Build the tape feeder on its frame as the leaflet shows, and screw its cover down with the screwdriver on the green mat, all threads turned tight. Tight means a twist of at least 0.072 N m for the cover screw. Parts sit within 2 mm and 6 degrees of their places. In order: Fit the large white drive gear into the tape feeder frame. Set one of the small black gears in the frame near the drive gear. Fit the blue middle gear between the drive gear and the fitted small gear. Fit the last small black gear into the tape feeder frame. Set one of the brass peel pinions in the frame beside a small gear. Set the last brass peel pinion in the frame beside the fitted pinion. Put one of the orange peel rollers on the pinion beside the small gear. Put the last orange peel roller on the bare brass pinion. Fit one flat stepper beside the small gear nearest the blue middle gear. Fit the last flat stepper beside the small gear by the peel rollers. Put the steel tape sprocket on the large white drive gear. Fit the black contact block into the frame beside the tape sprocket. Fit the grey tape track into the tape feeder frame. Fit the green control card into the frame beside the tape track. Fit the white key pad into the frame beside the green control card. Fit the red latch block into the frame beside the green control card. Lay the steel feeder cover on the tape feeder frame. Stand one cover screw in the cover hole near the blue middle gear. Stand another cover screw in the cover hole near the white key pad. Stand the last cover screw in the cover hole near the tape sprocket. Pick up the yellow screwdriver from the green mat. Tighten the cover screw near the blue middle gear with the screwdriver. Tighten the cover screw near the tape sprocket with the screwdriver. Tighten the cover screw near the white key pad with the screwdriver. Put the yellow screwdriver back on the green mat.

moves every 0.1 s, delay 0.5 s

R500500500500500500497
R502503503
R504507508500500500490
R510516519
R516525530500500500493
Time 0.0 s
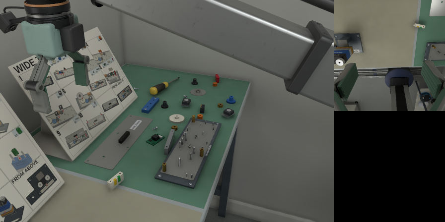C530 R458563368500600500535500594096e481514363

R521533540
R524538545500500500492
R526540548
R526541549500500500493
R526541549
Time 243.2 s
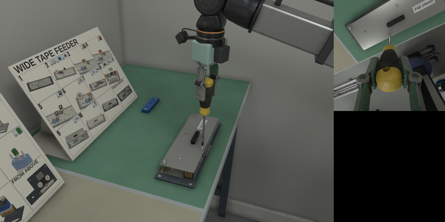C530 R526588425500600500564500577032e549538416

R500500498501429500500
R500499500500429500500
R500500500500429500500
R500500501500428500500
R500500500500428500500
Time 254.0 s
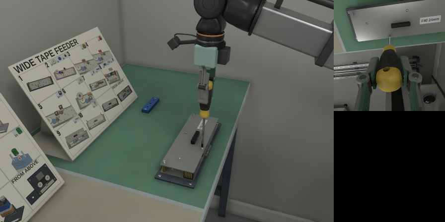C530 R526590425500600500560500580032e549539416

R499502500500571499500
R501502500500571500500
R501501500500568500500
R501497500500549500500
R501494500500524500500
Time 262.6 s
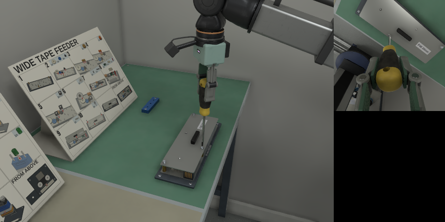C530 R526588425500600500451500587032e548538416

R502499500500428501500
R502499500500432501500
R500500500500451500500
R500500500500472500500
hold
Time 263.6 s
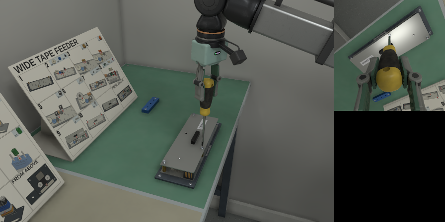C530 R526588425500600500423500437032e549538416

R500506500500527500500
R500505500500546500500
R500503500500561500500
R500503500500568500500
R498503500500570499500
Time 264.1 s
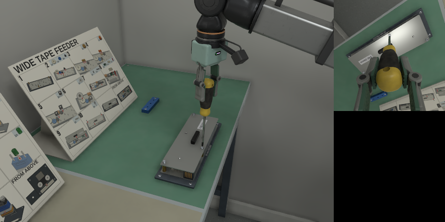C530 R527589425500600500423500437032e549538416

R498503500500571499500
R498503501500571499500
R500503501500571500500
R500503501500571500500
R500503501500571500500
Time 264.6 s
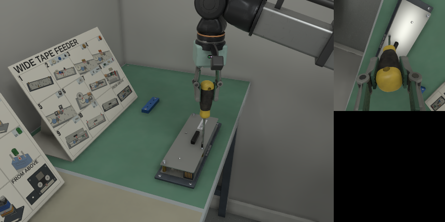C530 R527590425500600500401500511032e549540416

R500503501500571500500
R500503499501571500500
R500503499501571500500
R499503501500571499500
R500503501500571500500
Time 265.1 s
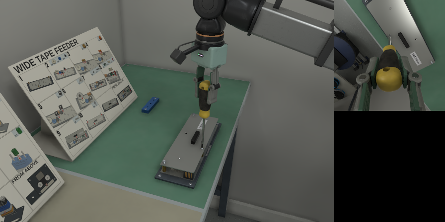C530 R526590425500600499456500590032e549540416

R500502501500571500500
R501502501500571500500
R499502501500571499500
R499502501500572499500
R500502501500572499500
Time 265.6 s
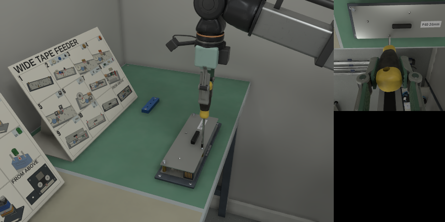C530 R526590425500600500543500590032e549540416

R501502499501571500500
R501502501500571500500
R501502500500571500500
R499502501500568499500
R500498500500549499500
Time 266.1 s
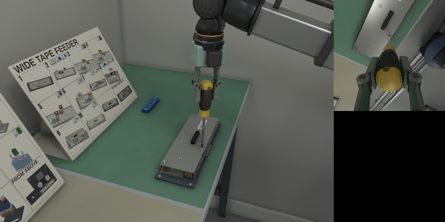C530 R526590425500600500599500512032e548540417

R499494500500524499500
R500494500500488500500
R500495500500459500500
R500498500500439500500
R500499500500432500500
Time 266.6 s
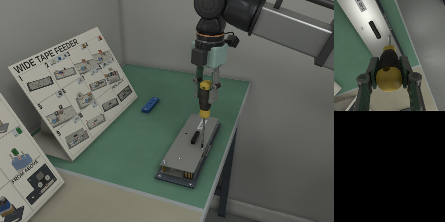C530 R526590425500600500565500424032e549540417

R500499500500430500500
R500500499500429500500
R499500499500428500500
R500500499500428500500
R500500500500429500500
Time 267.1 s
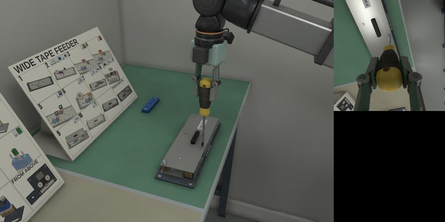C530 R526589425500600500586500449032e548538417

R500500500500429500500
R500500500500429500500
R500500499500428500500
R501500499500428500500
R501500500500428500500
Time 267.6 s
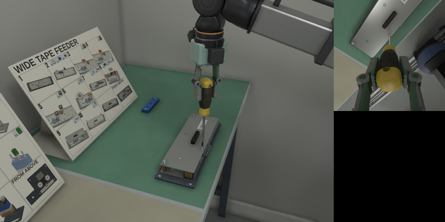C530 R526589425500600500589500546032e548538416

R501499500500428500500
R500499500500429500500
R500499500500429500500
R500500500500429500500
R501500500500428500500
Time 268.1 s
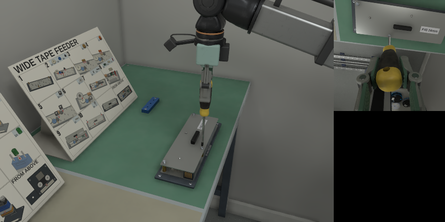C530 R526589425500600500499500600032e549538416

R501500500500428500500
R500500500500428500500
R500500501500428500500
R500500501500428500500
R500500501500432500500
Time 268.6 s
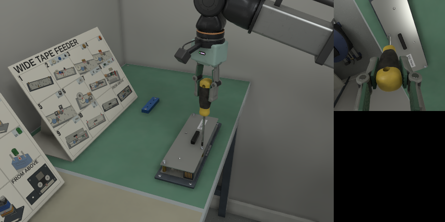C530 R526588425500600500415500552032e549538416

R500500500500451500500
R500500500500473500500
hold
R500499500500497500500
hold
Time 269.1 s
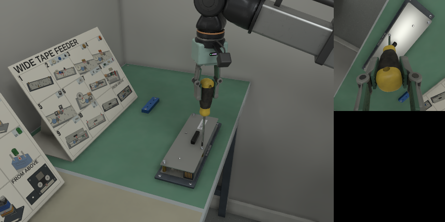C530 R526589425500600500410500456032e549538416

hold
hold
R500503499500502500500
R500506499500508500500
R500506499500526500500
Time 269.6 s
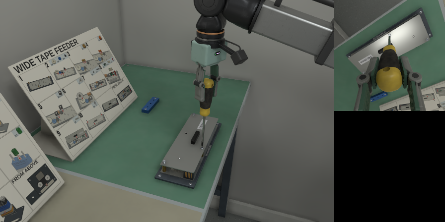C530 R526589425500600500423500436032e549538416

R500505500500546500500
R500503500500561500500
R500503500500568500500
R500503500500570500500
R500503500500571500500
R500503500500571500500
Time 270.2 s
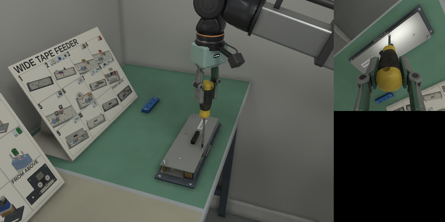C530 R526590425500600500414500449032e549540416

R500503500500571500500
R498503501500571499500
R498503501500571499500
R499503501500571499500
R500503501500571500500
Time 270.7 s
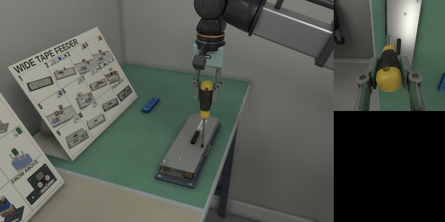C530 R527590425500600500408500540032e549540416

R501503501500571500500
R501503501500571500500
R501503501500571500500
R500503501500569499500
R500500500500480500500
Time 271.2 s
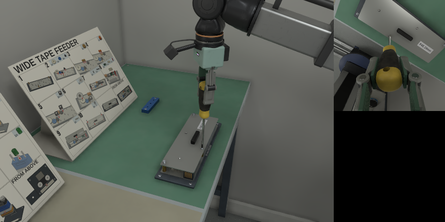C530 R526590425500600500494500600032e548540416

hold
hold
R500500500
hold
hold
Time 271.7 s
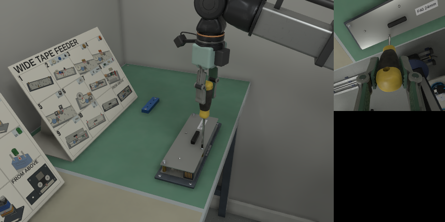C530 R526590425500600499572501569032e549540417

R500501500500502500500
R500503499501507500500
R498503499501512499500
R499503500500516499500
R498503500500517499500
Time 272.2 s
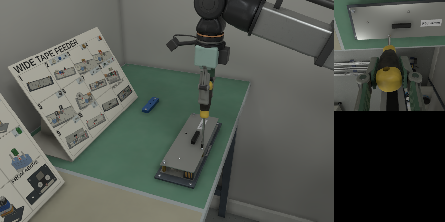C530 R526590425500600499536501593032e549540416

R500503500500517500500
R500503500500513500500
hold
hold
hold
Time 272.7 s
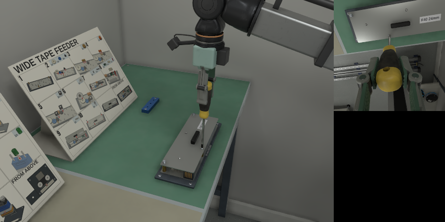C530 R526590425500600500548500588032e548540416

hold
R500503500500498500500
R500502500500494500500
R500498500
R499493500500495500500
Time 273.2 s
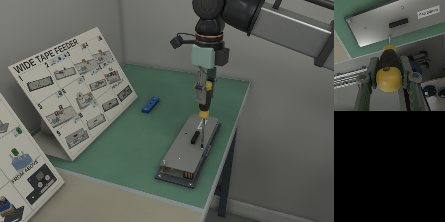C530 R526590425500600500558500581032e548540416

R496485497500495500500
R490479494500492500500
R482482489500487500500
R476489486500482500500
R471495483500479500500
R470498481500478500500
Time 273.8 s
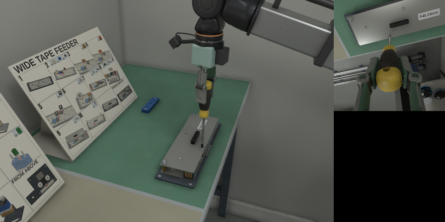C530 R526589425500600500554500584032e548539416

R469499481500478500500
R470500483499477501500
R470500483499477501500
R469501482500477500500
R471503482500479500500
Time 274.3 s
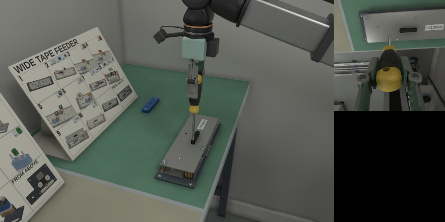C530 R518584420500600500534500594032e541534413

R475505485500481500500
R483506490500487500500
R491506494500489500500
R496504497500476500500
R501502499500457501500
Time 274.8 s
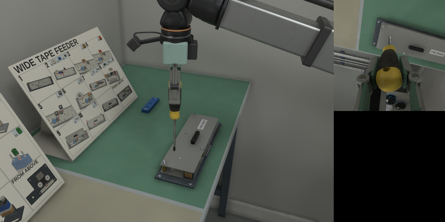C530 R504584412500600500500500600032e527534405

R501500500500441501500
R500500500500434500500
R500500501500432500500
R500500501500432500500
R501500500500431500500
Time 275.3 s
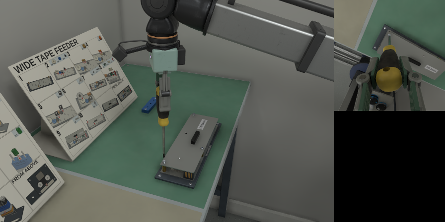C530 R500586409500600500476500597032e523535403

R500499500500431500500
R500500500500431500500
R500500500500431500500
R500500500500431500500
R500500500500434500500
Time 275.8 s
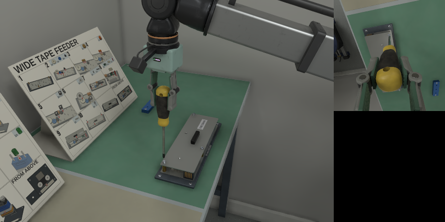C530 R500586409500600500408500540032e523536403

R500499500500452500500
hold
hold
R500500500
hold
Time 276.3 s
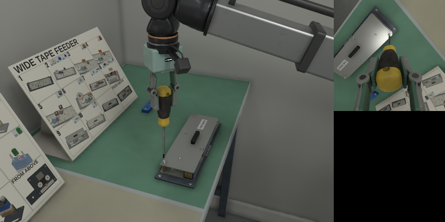C530 R500586409500600500415500447032e523536403

hold
hold
R501504500500502500500
R501508500500504500500
R501510500500504500500
R501509500500506500500
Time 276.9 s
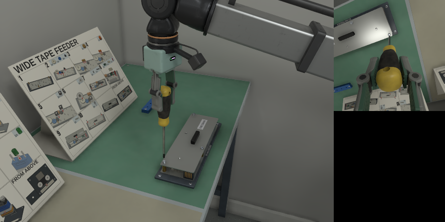C530 R500586409500600500437500422032e523536403

R501506500500524500500
R500504500500545500500
R500504500500561500500
R500504500500568500500
R500505500500571500500
R500504500500572500500
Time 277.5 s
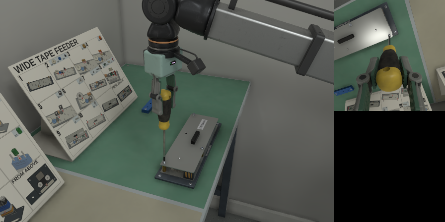C530 R500589409500600500432500426032e524538403

R500504500500572500500
R500504500500572500500
R499504500500572499500
R498504500500573499500
R499504500500573499500
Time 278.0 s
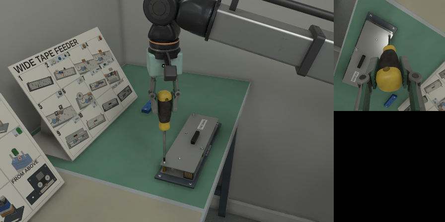C530 R500589409500600500400500493032e524538403

R500504500500572500500
R500504501500572500500
R500504500500572500500
R500504500500572500500
R501504500500572500500
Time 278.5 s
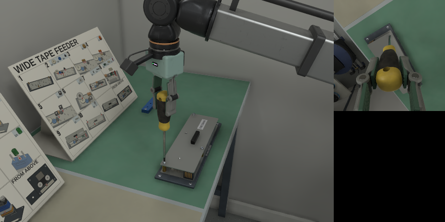C530 R500589409500600500441500581032e524538403

R501504500500573500500
R499504502499573499500
R499504501499573499500
R500504501499572499500
R500504500500572499500
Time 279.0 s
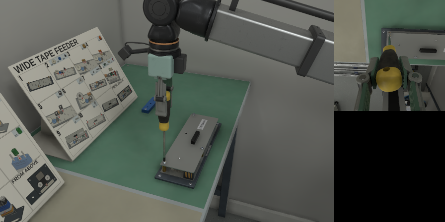C530 R500589409500600500537500593032e524538403

R501504500500572500500
R500504500500572499500
R501504499500569500500
R499504500500550499500
R501504500500528500500
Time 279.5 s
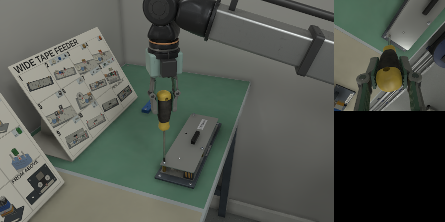C530 R500589409500600500599500517032e523538403

hold
R501504500
hold
hold
R500500500
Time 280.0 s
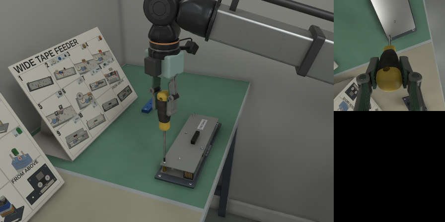C530 R500589409500600500571500429032e524538403

R499497500500496499500
R499496500500478499500
R500496500500456500500
R500498500500439500500
R500499500500432500500
